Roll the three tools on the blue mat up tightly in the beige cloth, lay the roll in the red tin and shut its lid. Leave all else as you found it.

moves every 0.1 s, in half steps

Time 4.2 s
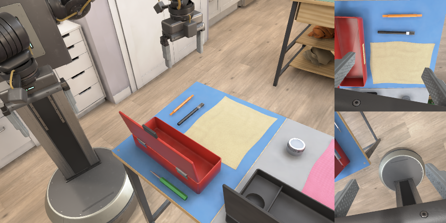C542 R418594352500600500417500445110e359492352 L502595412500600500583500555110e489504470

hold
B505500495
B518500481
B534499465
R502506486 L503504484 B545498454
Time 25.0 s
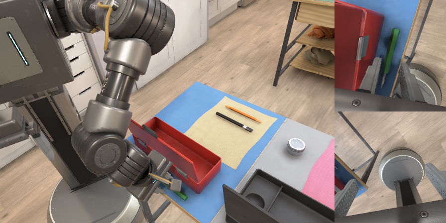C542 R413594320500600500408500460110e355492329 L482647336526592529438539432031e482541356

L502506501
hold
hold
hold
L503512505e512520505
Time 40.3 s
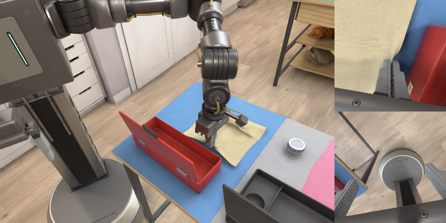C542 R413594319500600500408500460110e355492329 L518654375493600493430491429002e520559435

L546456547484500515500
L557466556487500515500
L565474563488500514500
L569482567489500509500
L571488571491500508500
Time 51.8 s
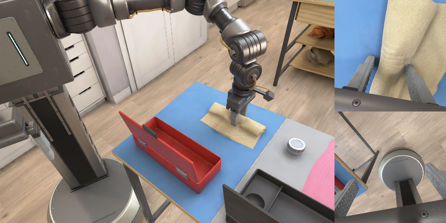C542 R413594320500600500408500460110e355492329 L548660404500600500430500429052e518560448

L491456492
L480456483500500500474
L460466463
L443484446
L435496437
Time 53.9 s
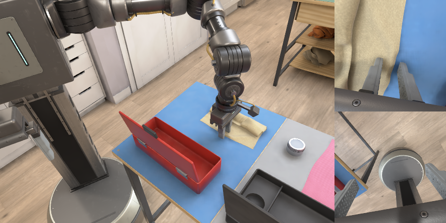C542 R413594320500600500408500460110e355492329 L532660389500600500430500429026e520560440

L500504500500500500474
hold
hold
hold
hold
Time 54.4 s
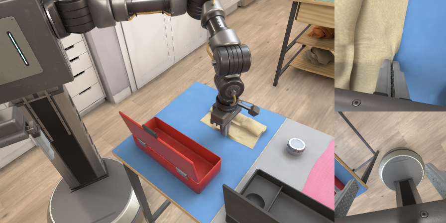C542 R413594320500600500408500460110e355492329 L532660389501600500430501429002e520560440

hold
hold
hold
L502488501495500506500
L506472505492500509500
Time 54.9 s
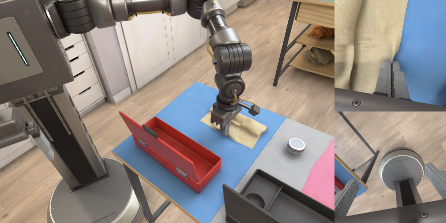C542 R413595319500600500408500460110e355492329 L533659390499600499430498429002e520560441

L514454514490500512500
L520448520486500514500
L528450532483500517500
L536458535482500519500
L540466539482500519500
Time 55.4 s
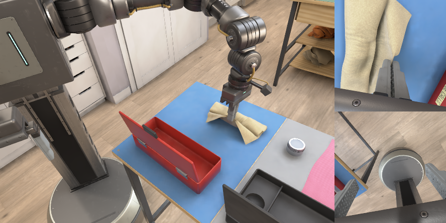C542 R413594320500600500408500460110e355492329 L539648396486598485431479431002e518559453

L543474542482500519500
L543490545482500519500
L545504546483500517500
L546518545488500514500
L546526542
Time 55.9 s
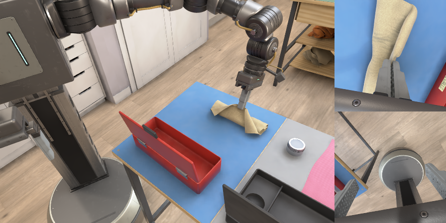C542 R413594320500600500408500460110e355492329 L550648407472592472435461435002e517560454

L542532541500500500500
L537534540504500495500e505506473
L532534533506500492500
L528528526509500489500
L519522518508500491500
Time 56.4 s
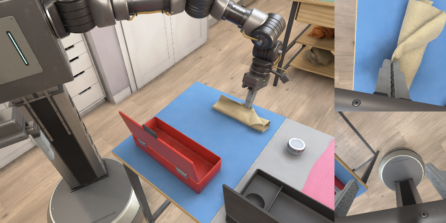C542 R413594320500600500408500460110e355492329 L559656416477594477433467433002e519562447

L509514511505500494514
L503506505
hold
hold
hold
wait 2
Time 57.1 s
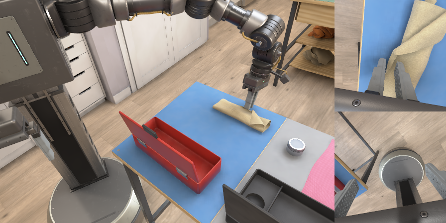C542 R413594320500600500408500460110e355492329 L559657417478595478433469433016e519562447

L503490503505500494500
L503478503512500489540
L494468495517500483540
L481462482521500478540
L469464468522500477540
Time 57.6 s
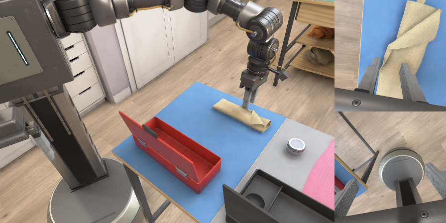C542 R413594320500600500408500460110e355492329 L558652416488599489430484430033e518559453

L464470462521500478540
L472480468516500485531
L484488481509500492500
L494496492
hold
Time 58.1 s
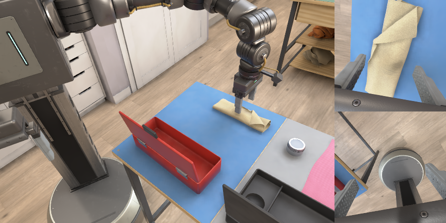C542 R413595319500600500408500460110e355492329 L553647409500600500430500429078e517558453

L498500499500500500500
hold
hold
L496514499500500500495
L496532499
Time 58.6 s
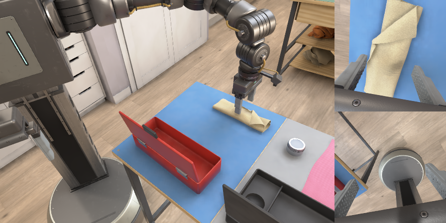C542 R413594320500600500408500460110e355492329 L552649409500600500430500429073e517558453

L496544499
L497546497
L497544497
L498538499
L500528500
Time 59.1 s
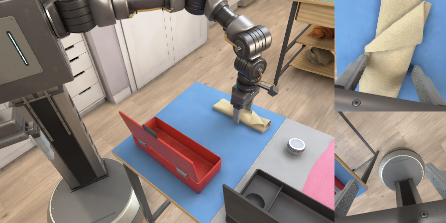C542 R413594320500600500408500460110e355492329 L552659408500600501430500429073e518560450

L502516501500500500486
L502506504
L505504507500500500472
L506504505
L506504505499500502490
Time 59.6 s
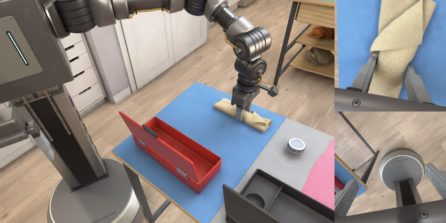C542 R413594320500600500408500460110e355492329 L553660410500600501430501429040e518560449

L508504506499500502490
L508504506499500502490
L508504509500500500490
L493504484495504503490
L498504496500500500490
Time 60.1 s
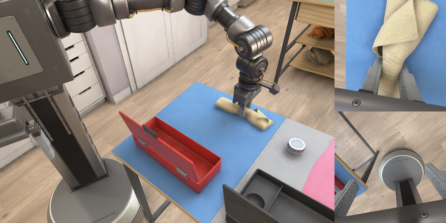C542 R413594320500600500408500460110e355492329 L555660412501600501430502429027e518561450

L500504494499500502490
L493504489497502503490
L497504497497500503490
L498504496499500502491
L498504493499500502491
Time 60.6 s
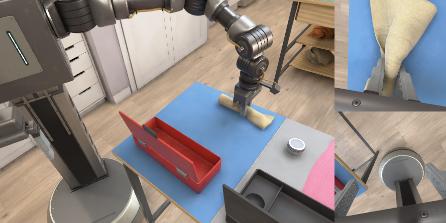C542 R413594320500600500408500460110e355492329 L555660412501600501430501429018e518561450

L496500492
L495494490
L493490489
L493486489
L492486488
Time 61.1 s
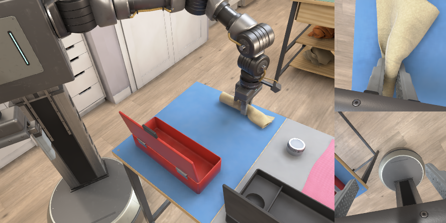C542 R414594320500600500408500460110e355492329 L556659414500600502430501428018e518560451

L489490482496502502500
hold
hold
hold
hold
hold
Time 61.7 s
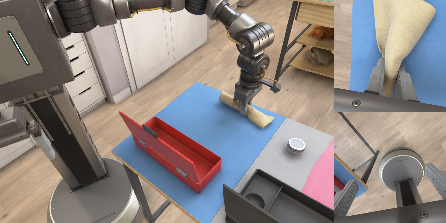C542 R413594320500600500408500460110e355492329 L556659413500600501430501429017e518560451

hold
hold
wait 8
L484482481
L472472474496500502500
L449462462495500503500
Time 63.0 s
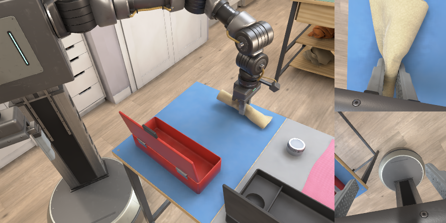C542 R413594320500600500408500460110e355492329 L553656411499600500430500429017e518560452

L426460448492502506500
L409462444492502506500
L396462428489502509500
L390460422489502509500
L389460421489502509500
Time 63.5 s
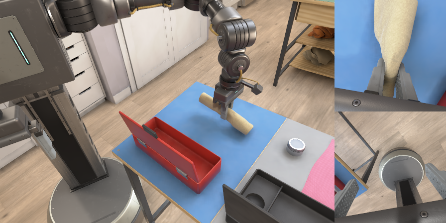C542 R414594320500600500408500460110e355492329 L532649399494600496431493428017e517558455

Re499500502 L390460422488502508500e503488484
L390460422488502508500
L390460422488502508500
L389462424489504509500
L389464421488504508500
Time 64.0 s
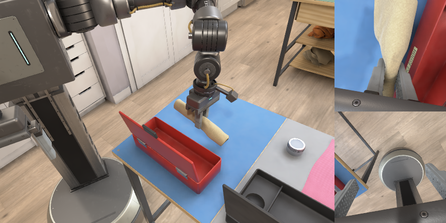C542 R414594320500600500408500460110e355492329 L508642383489599490431485429017e519556449

L391466418488502508500
L401474419488502508500e505482436
L418484433492502506500
L445492451493502505500
R502500501 L469498471495500503500
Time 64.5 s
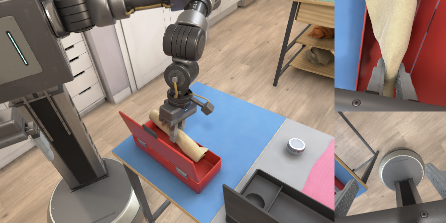C542 R413594319500600500408500460110e355492329 L490638368484598485432478430017e520553434

L487498484
hold
hold
L500498500
R500500500
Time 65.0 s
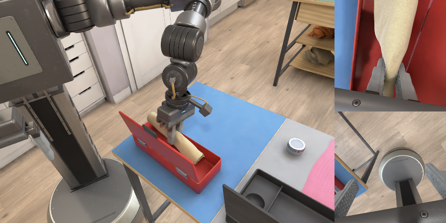C542 R413594320500600500408500460110e355492329 L489638366483597483432476431017e520553433

hold
hold
hold
hold
hold
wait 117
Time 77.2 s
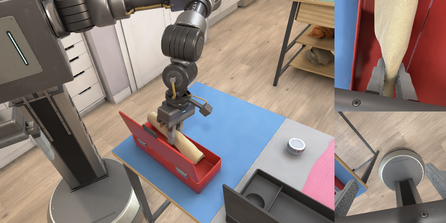C542 R413594320500600500408500460110e355492329 L489638367483597483432476431017e520553433

hold
hold
hold
hold
L494514495495500506500
L488528490491500511500
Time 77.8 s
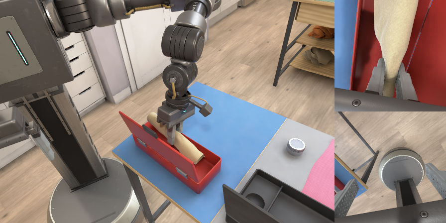C542 R413594320500600500408500460110e355492329 L488638366482597482432475431017e520554434

L485542487487500512500
L485548484487502512500
L486550486
L491546489496502502500
L500538500505500491500
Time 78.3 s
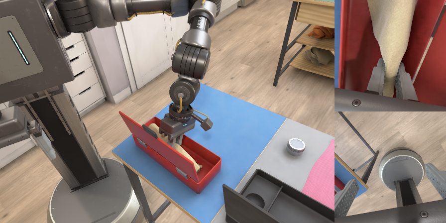C542 R414594320500600500408500460110e355492329 L486651365475594477435466433017e520559434

L512532510513500482500
L519524518519502477500
L523520522522502474500
L524516521522502474500e497492442
L523514519519502477500e494490442
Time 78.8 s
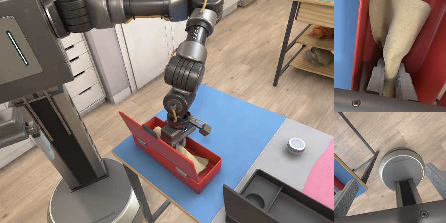C542 R413594320500600500408500460110e355492329 L490657368490599490431486429017e520560423

L515508516516500485500e494494455
L508504506511500491512
L500504500
L495504496503500497523
L492502494
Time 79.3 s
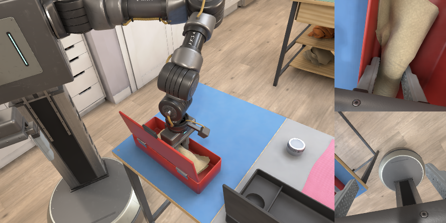C542 R413594319500600500408500460110e355492329 L493659371500600500430500429035e519559416

L492500494
hold
hold
hold
hold
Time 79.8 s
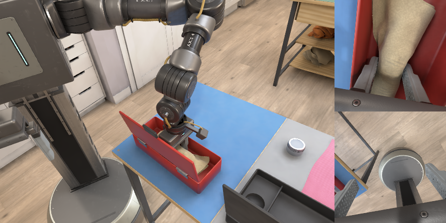C542 R413594320500600500408500460110e355492330 L492659370500600500430500429040e519559414

L500482500
L500464500
L499446502
L500434503
L508424506
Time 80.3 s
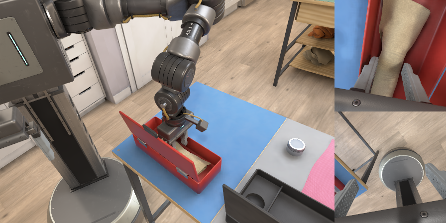C542 R413594320500600500408500460110e355492330 L492649370500600500430500429040e519555417

L520422514500500500460
L542436525497500497500
L565454537494500495500
L586476550494500492500e502502599
L600490556492500491500e497512605
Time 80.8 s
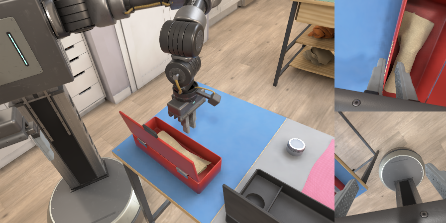C542 R413594320500600500408500460110e355492329 L504635377503600497430500429010e520550434

L604496560491500489500e490520607
L604498557491500489500
L604498557489500488500
L605496558489500488500
L605496558491500489500
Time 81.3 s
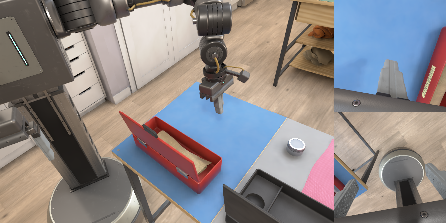C542 R413594320500600500408500460110e355492329 L530635392512599488430500429000e516557459

L605496558491500489500
L604496557491500489500
L605496558490500487500
L607496557490500487500
L605496555489500488500e486516525
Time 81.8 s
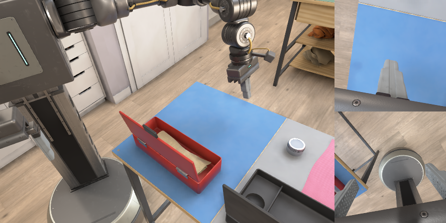C542 R413594320500600500408500460110e355492329 L556634407520596480430500429000e511561472

L599496553491500489500e491514516
L590496548491500489500
L565496534
L540496518497500495500
L517496504
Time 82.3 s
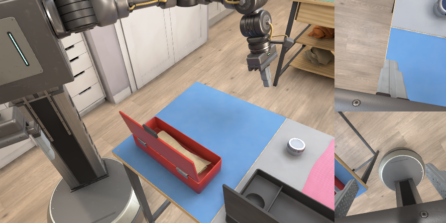C542 R413594320500600500408500460110e355492330 L574633418526593474429500429000e510563473

hold
hold
hold
L476498485502500501500
L449496467505500504500
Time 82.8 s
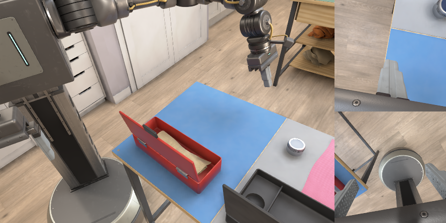C542 R413594320500600500408500460110e355492330 L574633417526593474430500429000e510563474

L422492450506500505500
L409488441508500506500
L400490439506500508500
L400490439508500509500
L400490436508500509500
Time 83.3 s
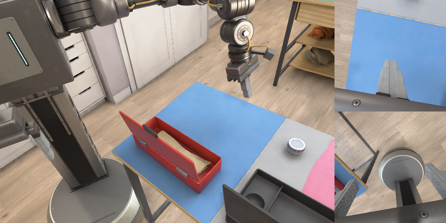C542 R413594320500600500408500460110e355492330 L552631403521596480430501429000e511561470

L398490434508500509500
L400490436508500509500
L400488436508500509500
Re500498500 L403480436508500509500e523464420
L407470434509500511500e520452409
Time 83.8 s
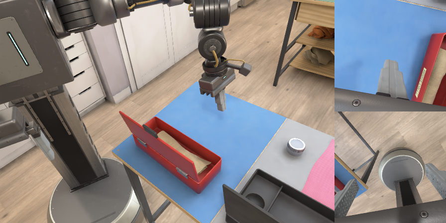C542 R413594320500600500408500460110e355492330 L526627385514598487430501429000e517555455

L416456432509500511500e515440405
L418450433509500511500e506430400
L419444431508500509500e496416400
L419444431508500509500e486410399
L421444433509500511500e475406400
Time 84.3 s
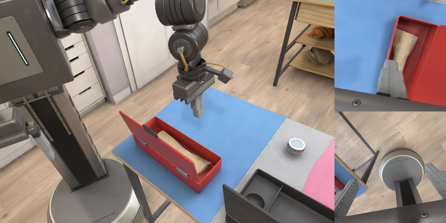C542 R413594320500600500408500460110e355492330 L506615368506600494430500429000e518536431

L422446434511500509500e468414402
L422448431509500508500e466428408
L422458431506500508500e463446411
L426474432
L431490436
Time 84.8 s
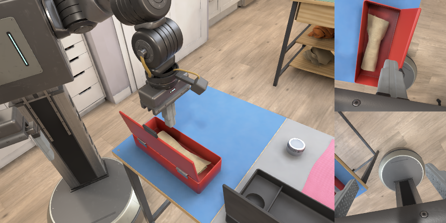C542 R413594320500600500408500460110e355492330 L487605351501600500430501429000e510520407

L436504440
L444516445
L463534463
L481550482
L497560497
